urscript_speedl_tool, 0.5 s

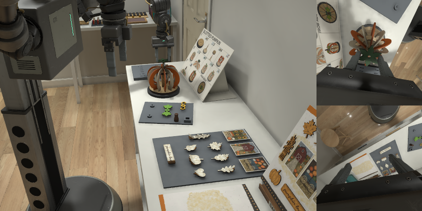R -126 341 877, 0 100 0, 15 0 99, 110. L 10 597 1591, 0 100 0, -99 0 -12, 51. Base. Camera 783, -1 48 88, 100 2 0

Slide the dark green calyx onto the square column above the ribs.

speedl(in_tool([0.000, 0.000, 0.000, 0.00, 0.00, 0.00]), a=5) # right
rq_move(0) # right
speedl(in_tool([0.001, 0.001, 0.018, 0.00, 0.00, -0.02]), a=5) # left
rq_move(159) # left
set_base([0.000, 0.000, 0.000])
